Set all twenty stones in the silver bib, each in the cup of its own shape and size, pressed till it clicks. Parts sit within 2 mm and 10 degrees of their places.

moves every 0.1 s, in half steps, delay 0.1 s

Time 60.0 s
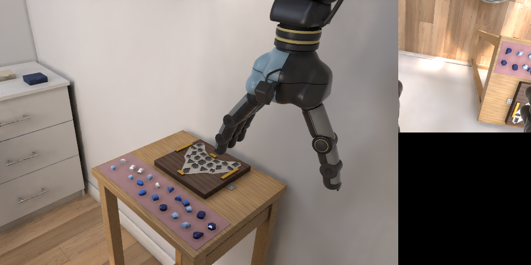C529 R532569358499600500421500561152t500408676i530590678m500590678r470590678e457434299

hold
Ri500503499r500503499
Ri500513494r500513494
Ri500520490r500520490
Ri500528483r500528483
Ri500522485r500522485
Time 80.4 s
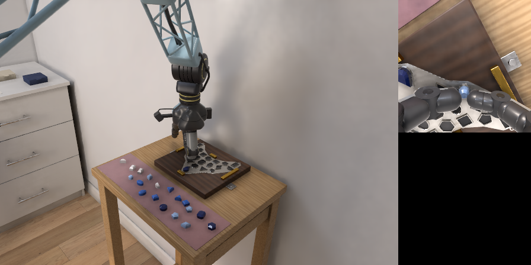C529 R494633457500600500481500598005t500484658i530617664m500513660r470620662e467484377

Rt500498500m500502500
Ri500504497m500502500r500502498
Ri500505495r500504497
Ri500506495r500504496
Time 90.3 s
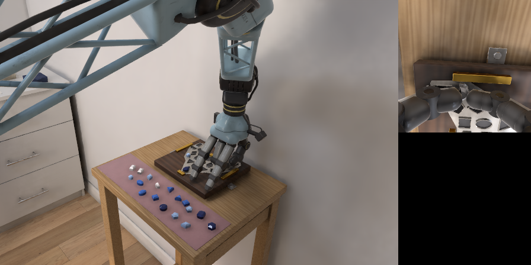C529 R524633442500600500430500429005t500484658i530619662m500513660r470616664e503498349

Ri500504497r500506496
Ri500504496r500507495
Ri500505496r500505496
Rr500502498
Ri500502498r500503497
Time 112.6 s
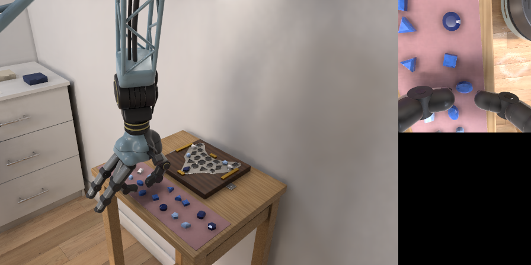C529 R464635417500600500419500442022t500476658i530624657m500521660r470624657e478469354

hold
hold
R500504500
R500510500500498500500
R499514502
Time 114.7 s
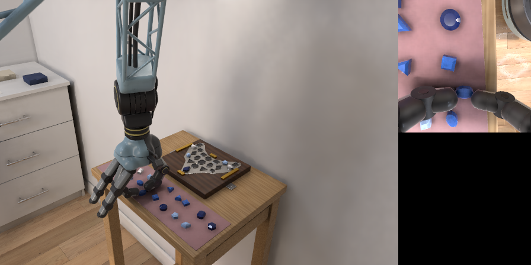C529 R464638417500600500419500441014t500480658i530621661m500517660r470619661e478471356

Ri500499501r500499501
R500490500r500502499
R504480501i500499500
R517466508500498500500i500499500
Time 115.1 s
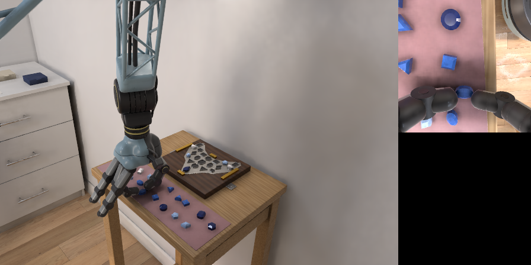C529 R464636417500600500419500441014t500480658i530619662m500517660r470619662e478470355

R534460521
R561466539500494500500i500498501
R585480554500492500500
R597494561499492502500
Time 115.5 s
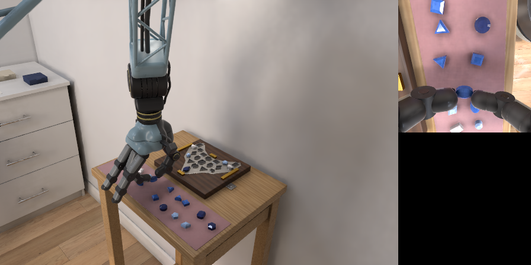C529 R473630423500600500421500438014t500480658i530617663m500517660r470618663e481470350

R601498566500490500500
R602500564501490498500
R599500565501490498500
R592504557501492498500
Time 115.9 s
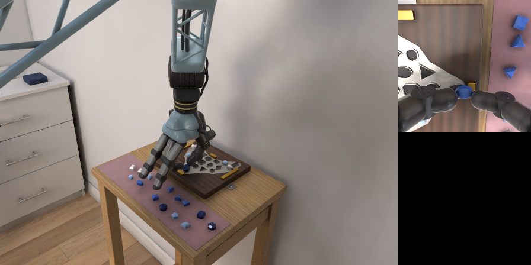C529 R495629436499600499426499433014t500480658i530615664m500517660r470618663e492482350

R578504549501494498500
R550504533501496498500
R526504519
hold
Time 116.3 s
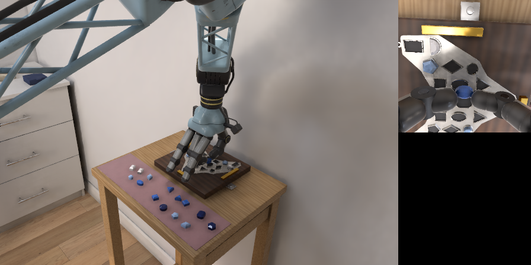C529 R509630445499600499429499430014t500480658i530615664m500517660r470618663e497493352

R502500501
hold
R500500500501500498500
hold
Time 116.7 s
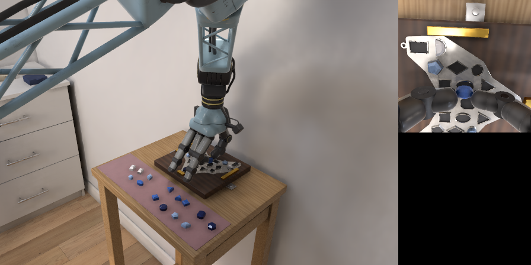C529 R510630446500600500429500430014t500480658i530615664m500517660r470618663e497493353

hold
R498502499
R498506499500498500500
R498510499
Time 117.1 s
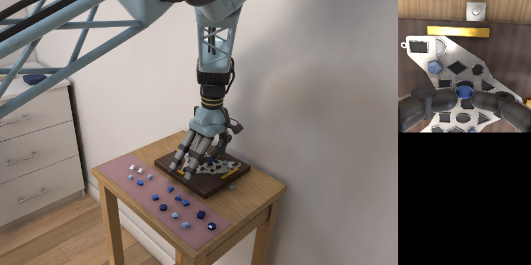C529 R510631446500600500429500430014t500480658i530615664m500517660r470618663e497493353

R498512499e508512499
R500510500e507510498
R501506498
R500502500t500501500m500499500r500501500
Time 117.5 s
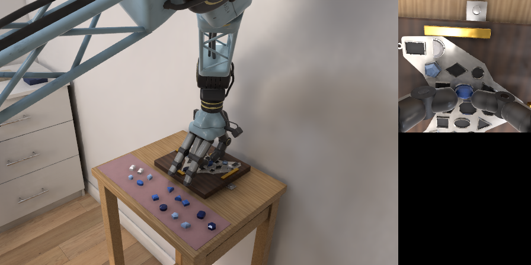C529 R510633446500600500429500429014t500480658i530615664m500517660r470618663e498495353

Rt500499500m500501500r500501500
R500502500
Rt500498500m500502500
Ri500503498m500502500r500501499
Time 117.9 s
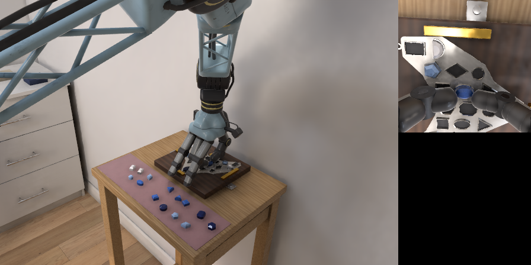C529 R509633446500600500429500429017t500479658i530615664m500519660r470619662e498495353

Ri500505496r500503498
Ri500507495r500504496
Ri500506496r500505496
Ri500504497
Rr500503498
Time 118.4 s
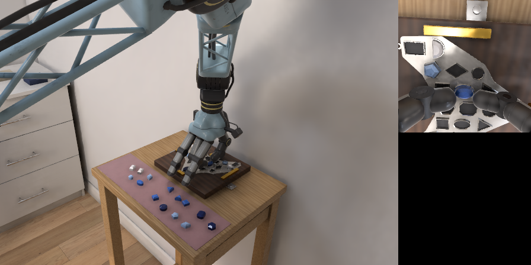C529 R509633446500600500429500429018t500478658i530623659m500520660r470622659e498495353

R500498500i500501499
R500496500i500503497
R500492500t500502500i500503497m500498500
R501488498t500505500m500495500
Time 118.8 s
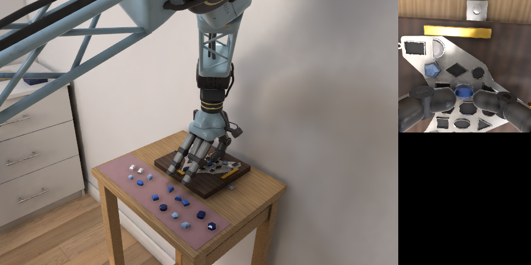C529 R509633446500600500429500429018t500478658i530623659m500520660r470623659e498495353

R501486498
Rt500504500m500495500
Rt500504500i500503497m500495500
Rm500495500
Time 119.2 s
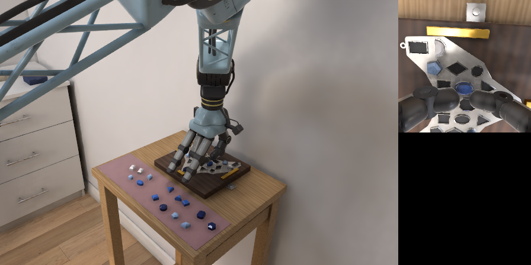C529 R510631446500600500429500429009t500482658i530622660m500515660r470623659e498494352

Rt500504500m500495500
R498504499t500504500m500495500
R500510500t500504500m500496500
R500518500t500504500
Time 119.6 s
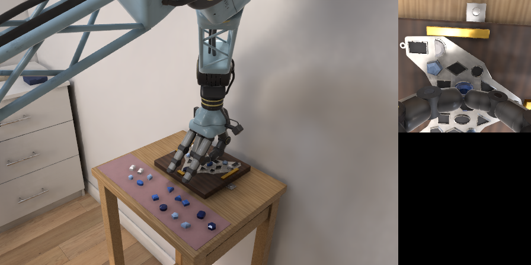C529 R510631446500600500429500429000t500486658i530621660m500509660r470623659e498494353

R500522500t500500499m500499499
R498528499i500502499m500497499r500499500
R498530499i500500499r500499501
R498528499i500499501m500497501r500499501
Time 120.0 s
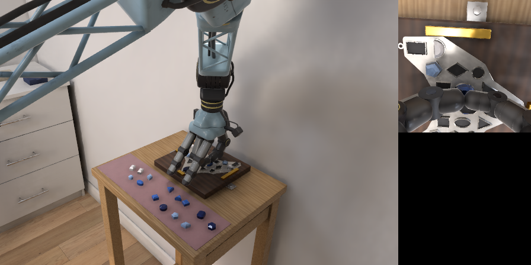C529 R510633446501600500429501429000t500488656i530621660m500509658r470622660e498495353

Ri500496503r500500499
Ri500495504
Ri500497502r500499500
Ri500498502r500497503
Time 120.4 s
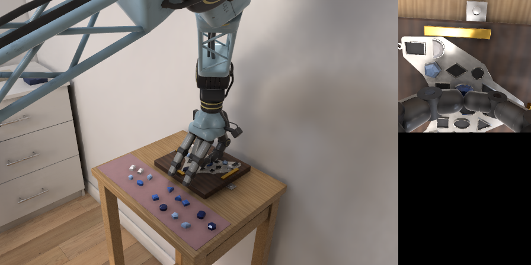C529 R510633446501600500429501429000t500487655i530618663m500509657r470619662e498495353

R500520500
R500512500
R500500500t500498503i500501499m500501503r500500499
R496488499499502502500t500495503i500505496m500507503r500505495
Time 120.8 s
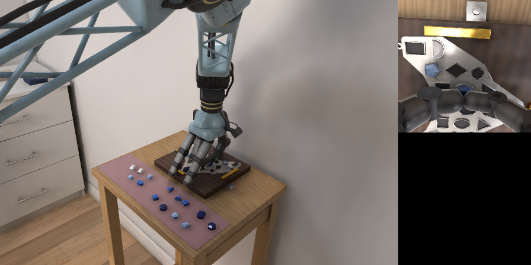C529 R510633446501600500429501429000t500487655i530616664m500508657r470617664e498495353

R477488498499510502500t500492502i500506494m500511502r500508493
R451490495500522500500i500507494r500508494
R410496493500540500500
R377498490500552500500
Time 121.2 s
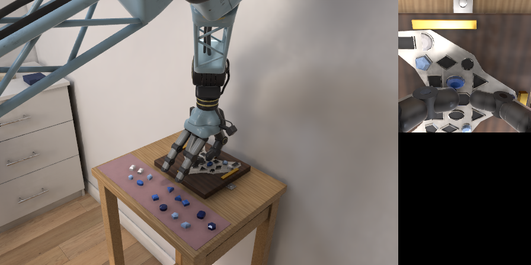C529 R504631445500600500424500435013t500481658i530622660m500517660r470623658e496491354

R361500488500558500500
R361502488500560500500
R371510488500558500500
R386518489499550502500
